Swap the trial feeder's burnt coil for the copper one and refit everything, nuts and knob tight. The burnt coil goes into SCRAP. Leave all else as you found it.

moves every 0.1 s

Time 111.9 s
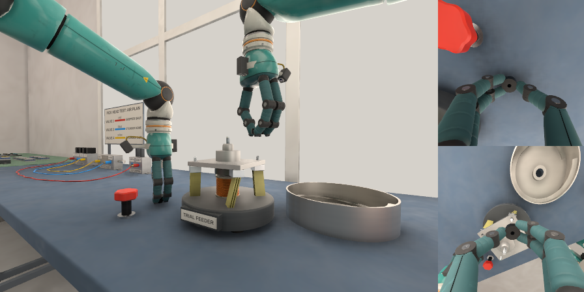C501 R519492348500600501550500414014t500484644i512515646m488516645e570448295 L464529366501600500454500589016t500516644i512482646m488484646e426450305

hold
L500491500m500508498
Rt500518492i500483493m500484493 L501482499
L506471494
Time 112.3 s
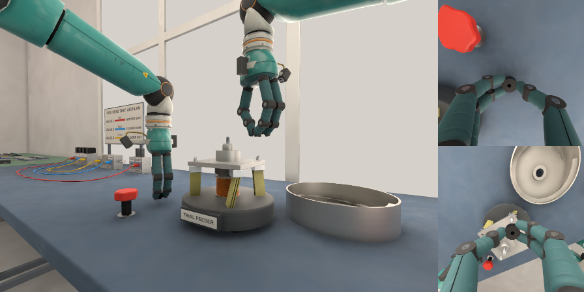C501 R519492348500600501550500414014t500484644i512515646m488515645e570448295 L464525366501600500454500589015t500516644i512482646m488485646e425448305

L512465488
L520457482t500492497m500507497e504471490
L525454475
L530454471
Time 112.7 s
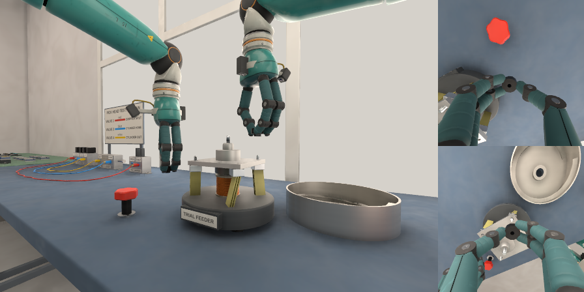C501 R519492348500600501550500414014t500484644i512515646m488515645e570448296 L472507358500600500454500589015t500516645i512483646m488485646e426436301

L531457469
L531466470t500491497m500506498
L528475472
L522484479
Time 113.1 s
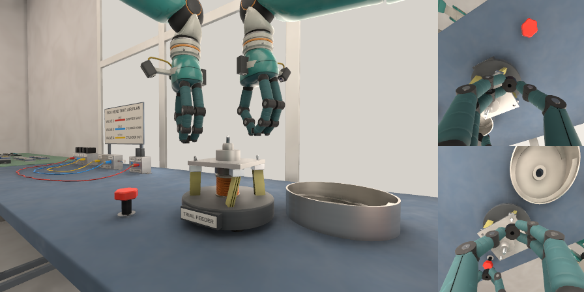C501 R519492348500600501550500414014t500484644i512515646m488515645e570448296 L484492346500600500453500589016t500516645i512483646m488485646e429427296

L515490487
L507496494
hold
hold
hold
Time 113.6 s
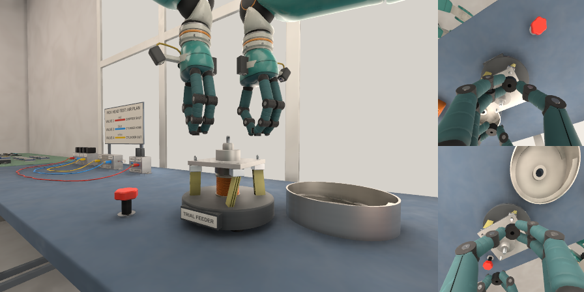C501 R519492348500600501550500414014t500484644i512515646m488515645e570448296 L488490342500600500454500589016t500516645i512483646m488485646e431425295

hold
hold
L499500500
hold
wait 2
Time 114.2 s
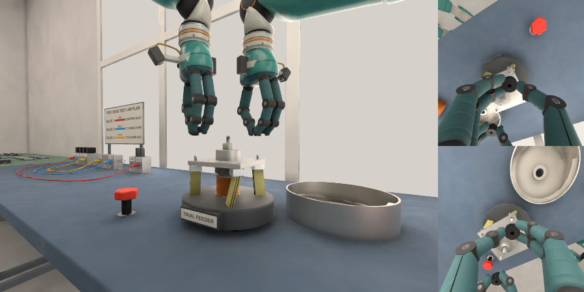C501 R519492348500600501550500414014t500484644i512515646m488515645e570448296 L488490342500600500454500589016t500516645i512483646m488485646e431425295

R500509501 L500510500
R500518501 L500519500
R500522501 L500522501
R500519500 L500518501
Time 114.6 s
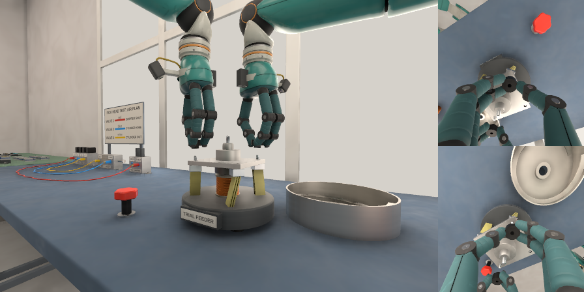C501 R519499349500600501550500414014t500484644i512515646m488515645e571451296 L488497342500600500454500589016t500516645i512483646m488485646e431427297

R500516499 L500515500
R500511500 L500511499e501501501
R500506500 L500507499
R500502500
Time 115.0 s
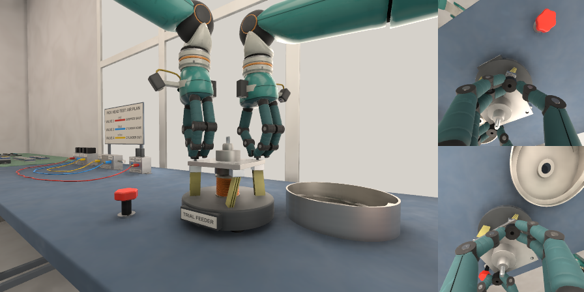C501 R519503348500600501550501414014t500484644i512515645m488515645e572454297 L488501342500600500454500589015t500516645i512483646m488485646e431428297

Lt500490496m500507498
Lt500488496i500510497m500508498
R500501500500504500500t500518493i500485494m500486495 Lt500487494i500511496m500509497
R500501500500524500500t500515494i500487495m500488496 Lt500487495
R501500500500546500500t500514495i500488496m500489497e499496500 Lt500488495m500508497
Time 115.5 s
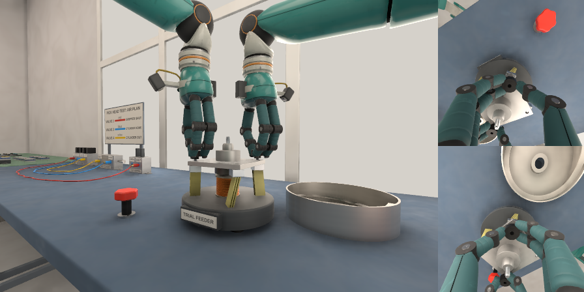C501 R519503348500600501529501404015t500484645i512515645m488515645e572454297 L488501342500600500453500589015t500516645i512483646m488485646e431428297

R501500500500557500500t500513495i500489496m500490497
R501500500500559500500t500512496i500490497m500491497 Lt500489496i500510497
R501500500500560500500e499495499
R501500500500559500500t500511496i500491497 Li500509497
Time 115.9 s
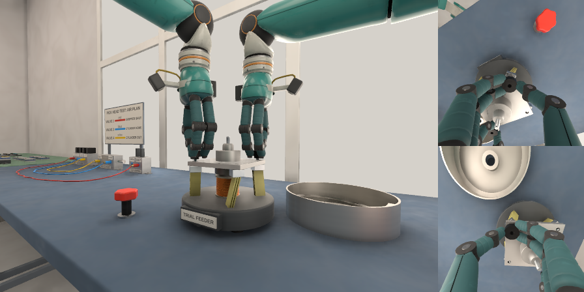C501 R519503348501600500446501416015t500483645i512515646m488515646e572452296 L488501342500600500453500589015t500516645i512483646m488485646e431429297

R501500500500560501500m500492497e500493499 Lm500507498
R501499499500560501500 Lt500493497i500506498m500504499
R500499499500559500500 Lt500492497i500507498m500505499
R500499499499559500500t500508497i500493498m500494498e499495499 Lt500491496i500508497m500506498
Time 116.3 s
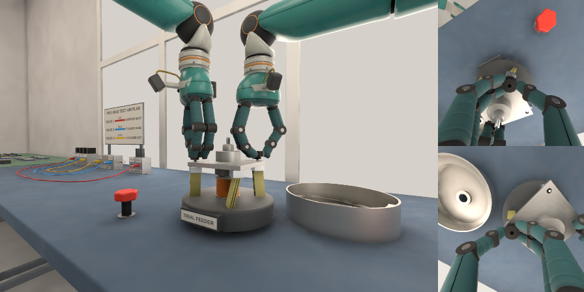C501 R519503348501600499401501488016t500483645i512515646m488516646e572450296 L488501342500600500453500589015t500516645i512483646m488485646e431428297

R500499499500559500500t500503499i500498499m500498499 Lt500489496i500510497m500508497
R500498499500555500500t500499500i500501500m500501500
R500498500500533501500t500498500i500502500m500502500 L500501500500502500500i500509497
R500498500500506501500t500497500i500503500m500503500 L499501500500508500500m500507498
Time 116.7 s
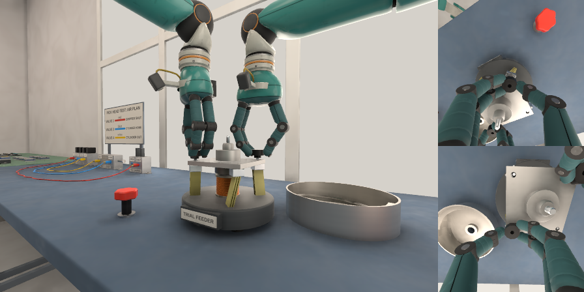C501 R519502348500600499412500547020t500481645i512517647m488518646e572448295 L488501342500600500456500590015t500516645i512483646m488485646e431428297

R500498500500476500500t500497500e499498500 L500501500500527500500
R500498501500453499500 L500501500500546500500
R499499501500443500500 L500500500500556500500
R500501501500442500500i500501500e500504501 L500500500501559500500e496508504
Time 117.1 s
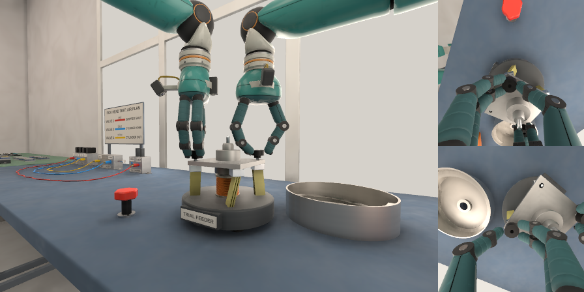C501 R519501348500600499402500482024t500479645i512519646m488520646e572449296 L489501342501600499521501598015t500516645i512483646m488485646e429432299

R500501501500442500500 L500500500501559500500
R499499501500441500500t500499500i500502500m500501500 L500500500501558500500
R499501501500441500500 L500500500500558500500
R500500501501442500500e501502501 L500500500500559500500t500491496i500508497
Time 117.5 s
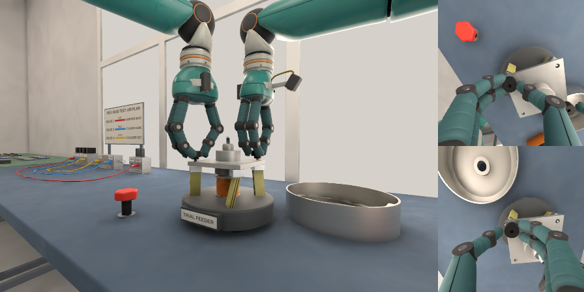C501 R519502348500600500449500414026t500478645i512521647m488520646e572452296 L489501342500600499588500548015t500516645i512483646m488485646e427436301

R499500500501442500500 L499500500501558500500t500489496i500509497e497507503
R499500500500442499500t500504500i500496500m500497500 L499500500501558500500t500492497i500507498m500506498
R498501500500442500500t500505500i500495500m500496500 L499500500501558500500t500497499i500502499m500502499
R499504501500446500500 L500500501500555500500t500501500i500499500m500499500
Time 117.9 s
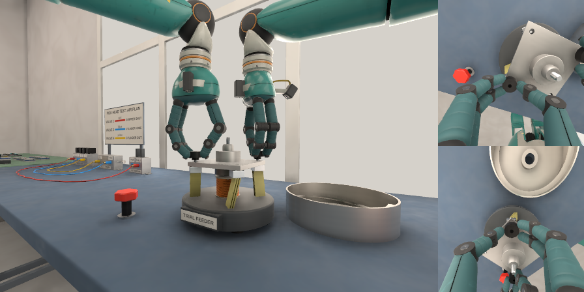C501 R519502348500600500531500405021t500481645i512518647m488518646e572453297 L489501341500600500594500465016t500517645i512483646m488485646e426440302

R500502500500467500500t500504500i500496500m500496500 L500499501500533500500t500502500i500498500m500497500
R500501500500494500500t500502499i500498499m500499500 L500499501500506500500t500503500i500496500m500496500
R500501500500524500500t500507497i500495498m500496499e500495499 L500498501500476500500e501493497
R501501500500546500500t500512495i500492497m500493497 L501498501500453500500i500499500
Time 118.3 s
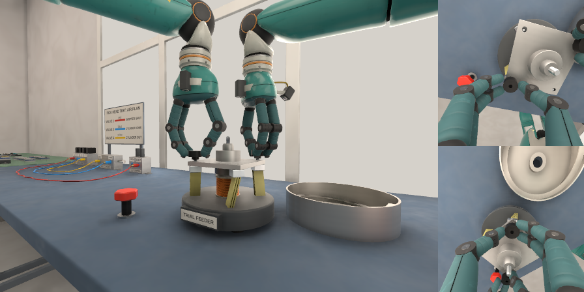C501 R519502348500600500535500406018t500482645i512517646m488517646e572453297 L489501341500600500592500461022t500520645i512480646m488482646e426440302

R501500500500557500500t500508497i500494498m500495498 L501498501500443500500
R501500500500559500500t500508497m500495498e499496499 L500499501500442500500e503490496
R501500500500558500500 L500500501500442500500t500501500m500499500
R501499499500558500500 L500500500500441500500m500499500
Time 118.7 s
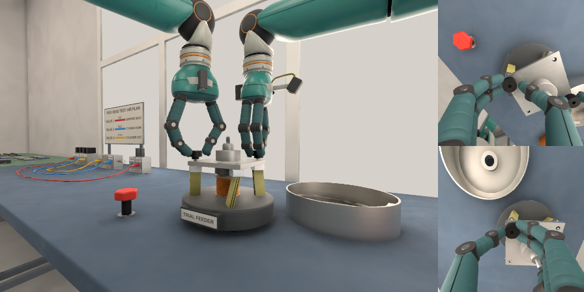C501 R519502348501600500444501417016t500483645i512516646m488516646e572452296 L489500342500600500585500553024t500521645i512480646m488480646e427436301

R501500499500559501500e501495499 L499500500500441500500e503490496
R501500499500559501500t500509497i500494498m500495498 L499500500500442500500i500499501
R501499499500558500500t500508497 L500499500500442500500m500499500
R500500499499558500500t500506498i500496499m500496499e499495499 L500501500500442500500t500496500i500502500m500503500e505490495
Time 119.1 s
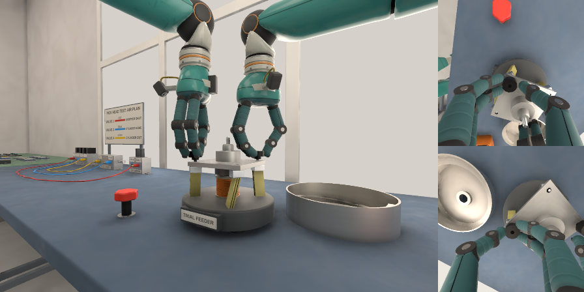C501 R520503348500600500402500478016t500484645i512516646m488516646e572450296 L488501342500600500525500597025t500522645i512479646m488480646e428433299

R499500499500559500500t500502500i500498500m500498500 L499501500500442500500t500495500i500505500m500504500
R500499499500554500500t500499500i500501500m500501500 L499502500500446500500
R500499499500532500500t500498500i500502500m500502500 L499501500500467500500t500497500i500504500m500504500
R500499500500506500500t500497500i500503500m500503500 L500501500500494499500t500497499i500501500m500501500
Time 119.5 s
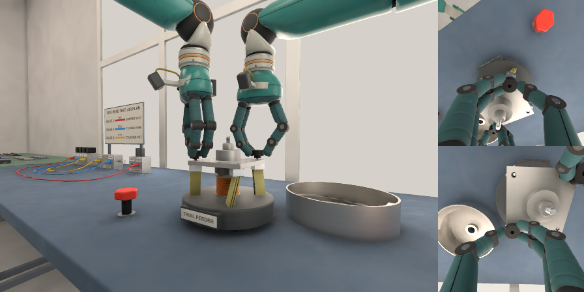C501 R520502348500600499412501547020t500482645i512518646m488518646e572448295 L488500342500600500456500590018t500518646i512483647m488483647e430429298

R500499501500476500500e500499500 L500501500500525500500t500493497i500504498m500505498e498503502
R500499501500454500500 L501501501500547500500t500491497i500505498m500505498
R500499501500444500500t500499500i500501500 L501501500500556500500t500492497
R500501501500441500500t500498500i500501500m500501500e500504501 L501500500500558500500t500491497i500506498m500506498
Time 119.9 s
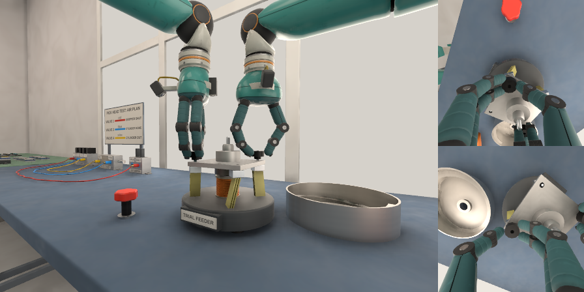C501 R519502348500600499402500482024t500480645i512520647m488520646e572450296 L488501342500600500521500598016t500516645i512483646m488483646e429432299

R500500501500441500500i500501500 L501500499500558500500
R500500501500442500500i500501500m500501500 L501500499500558500500t500492497e497508503
R499500500500442500500i500501500 L500500499501559500500
R499500500500442500500e499503501 L500500499501559500500
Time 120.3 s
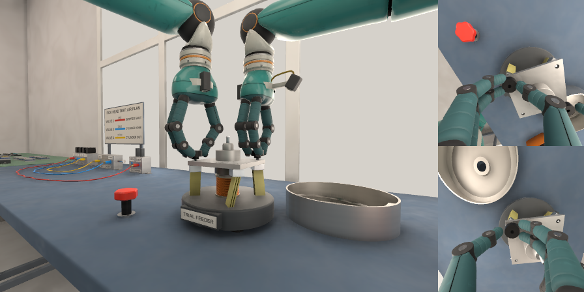C501 R519502348500600500449500414026t500478645i512521647m488521646e572451296 L489501342500600500588500547016t500516645i512484646m488483646e427436301

R499500500501441500500 L500500499500559500500
R499500501501442500500t500504500i500496500m500496500 L499500499500558500500t500493498i500505499m500505499
R499502500500442499500t500505500i500495500m500495500e500503501 L499500499500558500500t500498499i500502499m500502499e497507503
R499502500500446499500i500495500 L499500499501554500500t500501500i500499500m500499500
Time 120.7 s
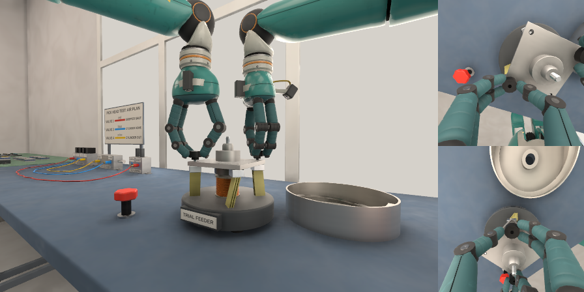C501 R519502348501600500531500405020t500481645i512518647m488518647e572453297 L489501341500600500594500465017t500517645i512484646m488483646e426440302

R499501500500465500500t500501500i500499500m500499500 L499501500500534500500t500502500i500497500m500497500
R500501500500487500500t500505498i500496498m500497498 L500500500500513500500t500503500i500496500m500496500
Rt500509496i500493497m500494497
Rt500510496i500492497m500493498 L500500500i500499500
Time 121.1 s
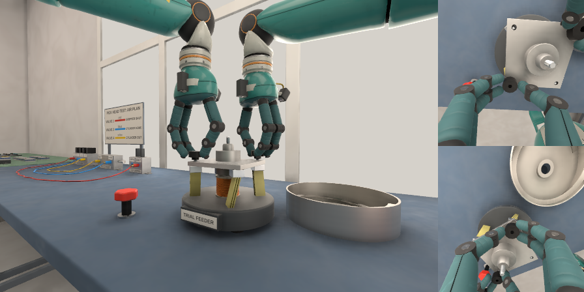C501 R519502348501600501551500414017t500483645i512516646m488516646e572454297 L489501341500600500584500446023t500520645i512480646m488480646e425441302

R500500500500504500500t500508497i500494498m500495499 L500500500500496500500t500502500i500499500
R501500500500524500500 L500499501500476500500
R501500500500546500500e500495499 L501498501500454500500e503491497
R501500500500557500500 L501498501500443500500t500501500
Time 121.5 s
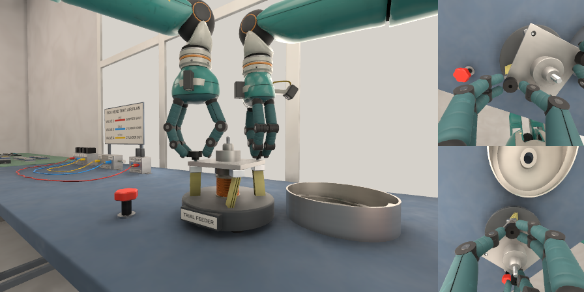C501 R519502348501600500508500400016t500483645i512516646m488516646e572453297 L489501342500600500599500488025t500522645i512479646m488479646e426439302

R501500500500559500500 L500499501500441500500
R501500500500559500500e501496499 L499500501499441500500e504491497
R501500499500559500500 L500500501499441500500
R501500499500559500500 L500500500500441500500
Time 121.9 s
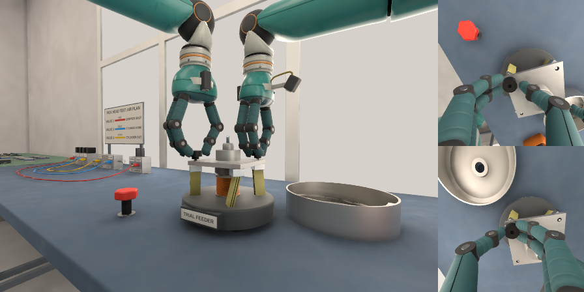C501 R519502348501600500437500422016t500483645i512516646m488516646e572451296 L489500342500600499580501560026t500522645i512479646m488479646e428435301

R501500499500559501500e502493498 L500500500500441500500
R501500499500560500500 L499500500500441500500
R500500499500560500500t500505498i500496499m500496499 L499500500500440500500t500496500i500503500m500503500e505487494
R500500499500559500500t500502500i500498500m500498500 L499501500500440500500t500495500i500504500m500504500
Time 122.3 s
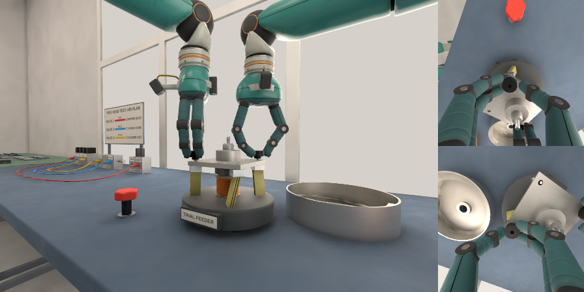C501 R520502348500600499400500510017t500483645i512516646m488516646e572449296 L488500342500600500493500600023t500521645i512480646m488480646e429431299

R500499499500555500500t500499500i500501500m500501500 L500502500500445500500t500495500
R500499499500533500500t500498500i500502500m500502500 L499502500500468500500t500496500i500504500m500504500
R500500500500506500500t500497500i500503500m500503500e500496499 L500500500500494500500t500498499i500501500m500501500
R500499501500476500500 L500500500500524500500t500493498i500504499m500504499
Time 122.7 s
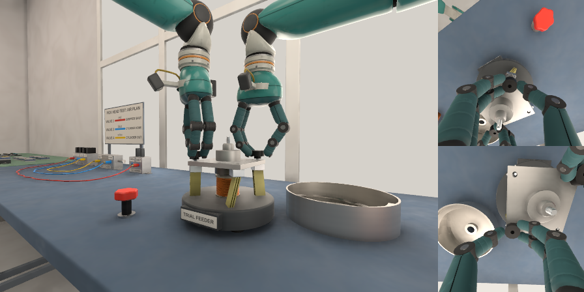C501 R520502348500600499409500541022t500481645i512519646m488519646e572448295 L488501342500600500462500592018t500518646i512483647m488483646e430429298

R500498501500454500500t500499500 L501501501500547500500t500491496i500506498m500505498
R500500501500444500500 L501501501500556500500e497510505
R500500501500441500500t500499500i500501500 L501500500500558500500t500491497i500507498m500506498
R500500501500441500500t500498500m500501500e499503501 L501500499500559500500m500507498
